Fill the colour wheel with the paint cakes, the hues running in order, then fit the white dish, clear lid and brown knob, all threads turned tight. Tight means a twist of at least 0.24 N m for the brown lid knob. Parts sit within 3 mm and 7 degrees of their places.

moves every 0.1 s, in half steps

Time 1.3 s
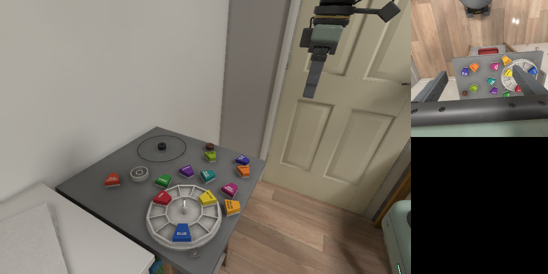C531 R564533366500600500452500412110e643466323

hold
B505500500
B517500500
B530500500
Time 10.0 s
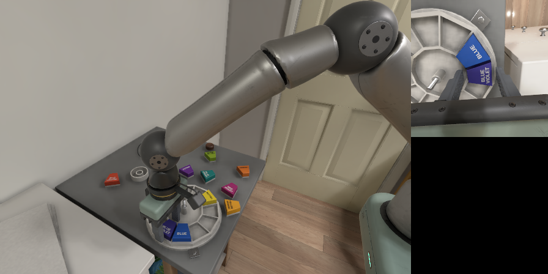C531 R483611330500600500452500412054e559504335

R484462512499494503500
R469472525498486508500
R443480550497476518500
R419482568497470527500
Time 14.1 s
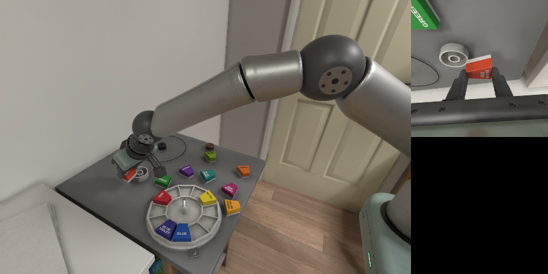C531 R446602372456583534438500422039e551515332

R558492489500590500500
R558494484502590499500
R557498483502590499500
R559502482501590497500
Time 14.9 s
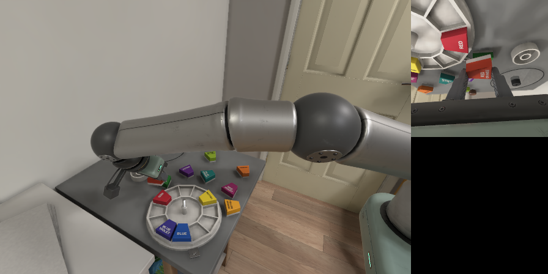C531 R472601366525583550411499545039e544533317

R553512483499578498500
R545512485499566498500
R531512489499548498500
R518512492499528498500
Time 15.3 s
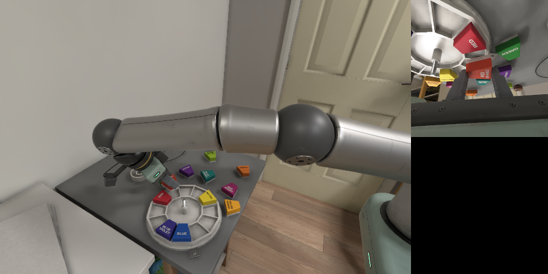C531 R482603363546583532443499582039e541539323

R510508497499512498500
hold
hold
hold
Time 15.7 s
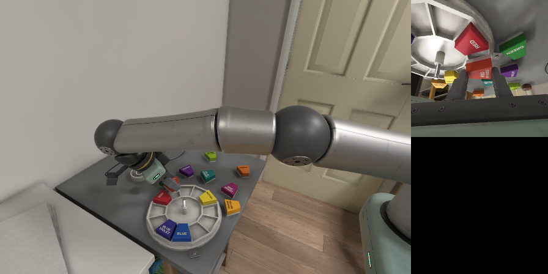C531 R483604362548583529448500585039e541540324

R500514500
R500526500
R500528500
R502524499
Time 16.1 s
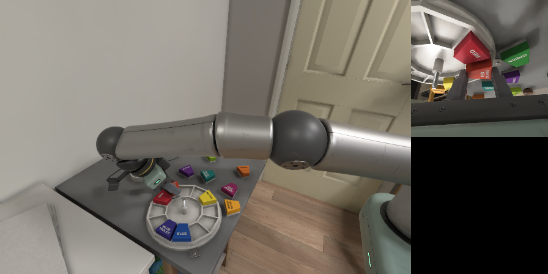C531 R483609362548583529448500585039e541542324

R502518499
R500512500
R498506501
hold
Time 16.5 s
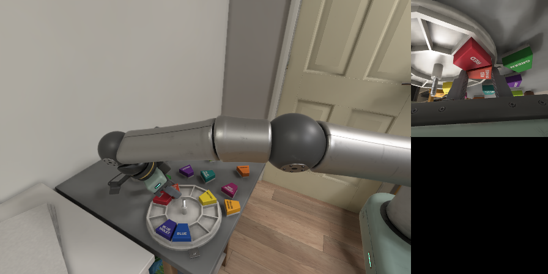C531 R483612362548583529448500585039e541543324

hold
hold
R500502500500500500515
hold
hold
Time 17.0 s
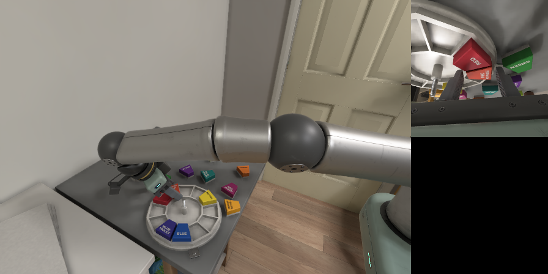C531 R483612362548583529448500585054e540543324

hold
R500484500
R500454500
R504446514493500509500
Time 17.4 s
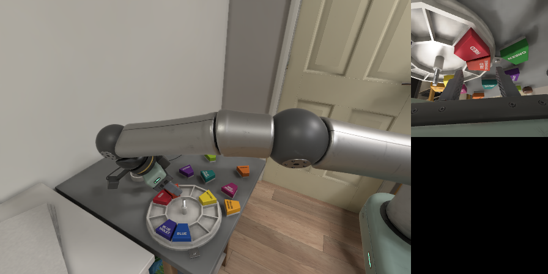C531 R483607362548583529448500585054e541541324

R511464542483496522500
R519488572473492537500
R526510592465488551500
R528522595462488554500
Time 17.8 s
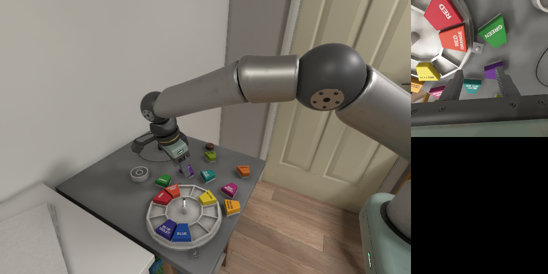C531 R488605379517598510442502581054e550517330

R522528573471490542500
R512528544485494525500
R504516519494498513500
R501504506
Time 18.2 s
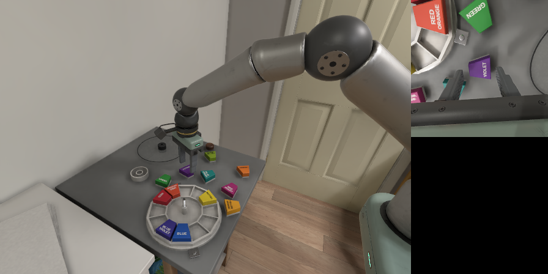C531 R490609388500600500438500579054e556508342

hold
hold
R501516502
R500530500
